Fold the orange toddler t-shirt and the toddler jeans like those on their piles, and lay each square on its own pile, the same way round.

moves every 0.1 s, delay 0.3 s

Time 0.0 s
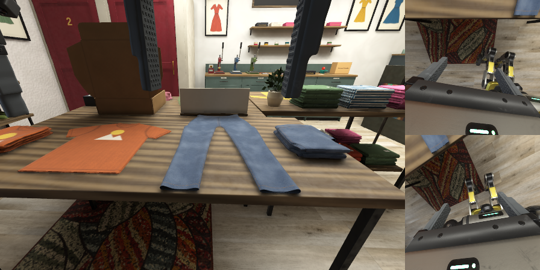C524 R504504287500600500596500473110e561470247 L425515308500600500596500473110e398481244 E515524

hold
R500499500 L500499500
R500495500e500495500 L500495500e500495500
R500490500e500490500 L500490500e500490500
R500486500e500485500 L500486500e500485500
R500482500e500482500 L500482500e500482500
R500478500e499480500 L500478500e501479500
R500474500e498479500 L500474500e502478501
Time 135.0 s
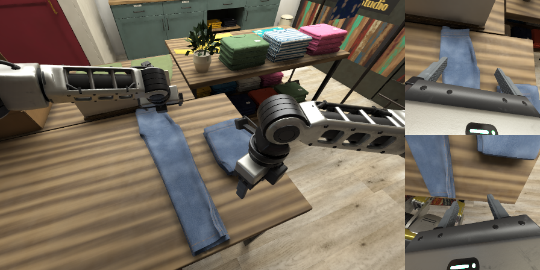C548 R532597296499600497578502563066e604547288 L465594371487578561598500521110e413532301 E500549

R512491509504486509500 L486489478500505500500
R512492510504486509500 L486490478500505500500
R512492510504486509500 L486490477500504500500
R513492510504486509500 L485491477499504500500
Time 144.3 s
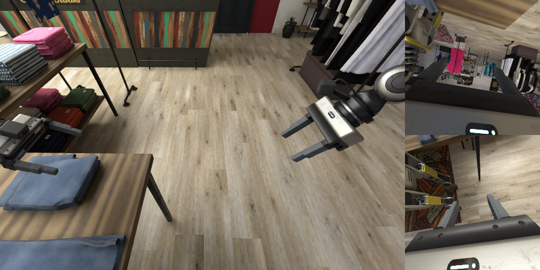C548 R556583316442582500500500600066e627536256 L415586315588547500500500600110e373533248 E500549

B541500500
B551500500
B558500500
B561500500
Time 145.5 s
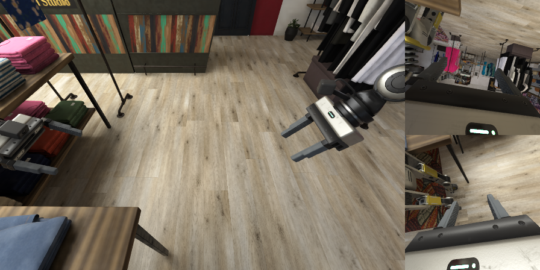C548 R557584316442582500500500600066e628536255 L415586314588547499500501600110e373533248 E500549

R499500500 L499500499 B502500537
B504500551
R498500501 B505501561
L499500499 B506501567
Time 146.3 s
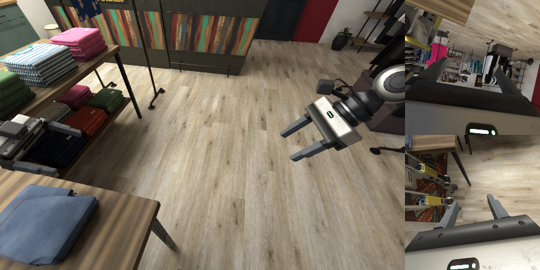C548 R556583316442582500500500600066e628536252 L415586314588547500500500600110e374533251 E500549

B504500548
L502500500 B503500535
R501500499 L501500500500501500500 B501500519
L501500501 B500500506
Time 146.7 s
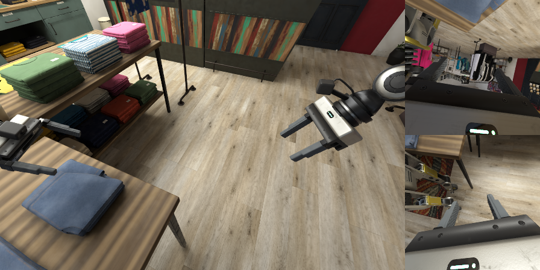C548 R556583316442582500500500600066e628536253 L415586314588547501499500600110e373533250 E500549

R502500499 B500500501
R501500500 B500500502
B500500504
L500500500 B501500506
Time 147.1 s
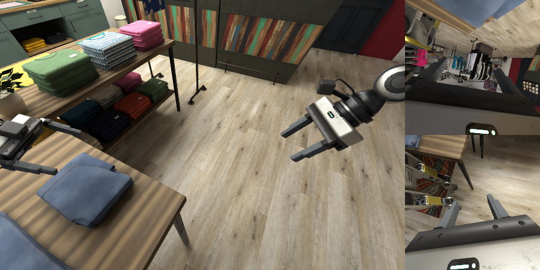C548 R556583316443582500500500600066e628536256 L415586315588547500500500600110e373533248 E500549

B501500507
B501500509
B501500510
B501500511
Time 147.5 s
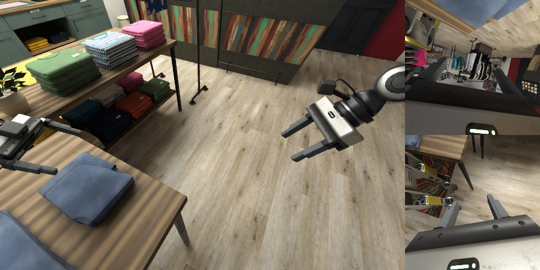C548 R557583316442582500500500600066e628536255 L415586315588547500500500600110e373533248 E500549

B501500512
B501500514
B501500515
B501500515
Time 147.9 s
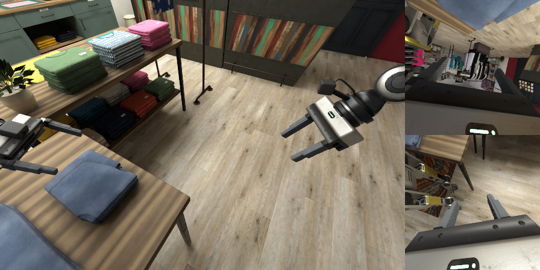C548 R556583316442582500500500600066e628536255 L415586315588547500500500600110e373533248 E500549

B501500516
B501500517
B501500517
B501500517
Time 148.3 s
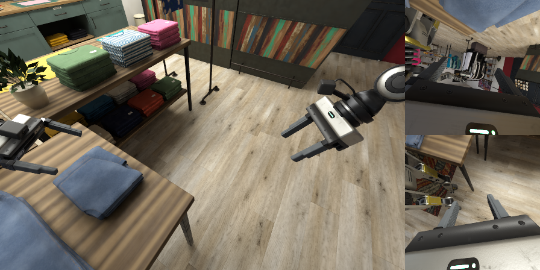C548 R556583316442582500500500600066e628536255 L415586315588547500500500600110e373533248 E500549

B501500517
B501500518
B502500518
B502500518
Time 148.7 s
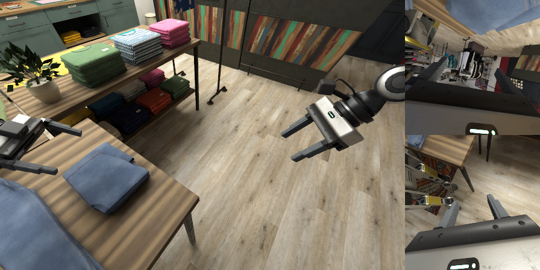C548 R556583316442582500500500600066e628536254 L415586315588547500500500600110e373533249 E500549

B501500517
B501500516
B501500516
B501500515
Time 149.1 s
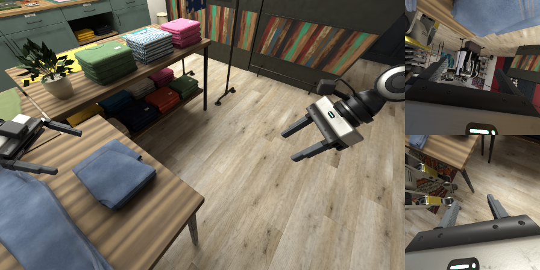C548 R556583316442582500500500600066e628536255 L415586315588547500500500600110e373533248 E500549

B501500514
B501500513
B501500513
B501500512
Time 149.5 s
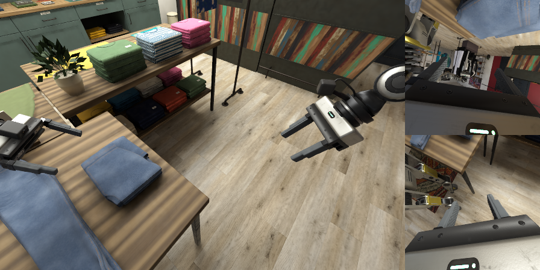C548 R556583316442582500500500600066e628536255 L415586315588547500500500600110e373533249 E500549

B501500510
B501500508
B500500507
B500500506
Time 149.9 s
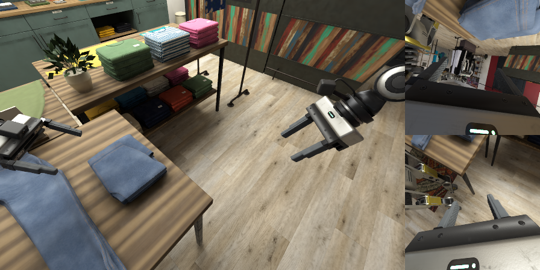C548 R556583316442582500500500600066e628536255 L415586315588547500500500600110e373533249 E500549

B500500504
B501500503
hold
hold
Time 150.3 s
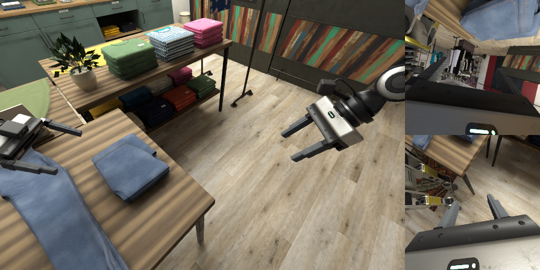C548 R556583316442582500500500600066e628536255 L415586315588547500500500600110e373533248 E500549

hold
hold
hold
hold
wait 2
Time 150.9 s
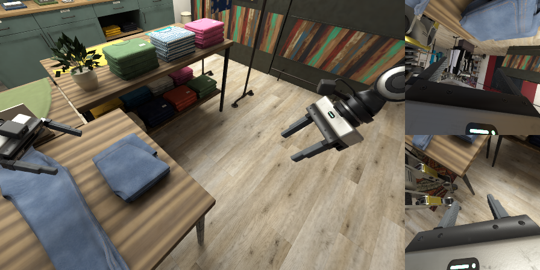C548 R556583316442582500500500600066e628536255 L415586315588547500500500600110e373533248 E500549

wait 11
B500500504
B500500513
B500500524
R499500500 B500500535
L499500499 B500500545
B500500554
B500500562
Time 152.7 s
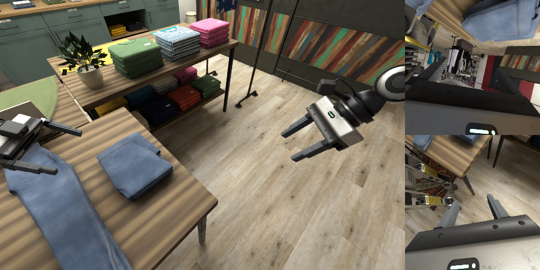C548 R556583316442582500500500600066e628536255 L415586315588547500500500600110e373533248 E500549

R499500501 B500500568
B500500573
L499500500 B500500577
B500500579
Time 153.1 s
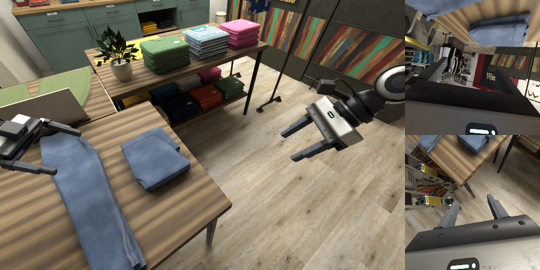C548 R556583316442582500500500600066e627536259 L415586314588547500500500600110e372533245 E500549

B500500579
B500500577
B500500574
B500500570
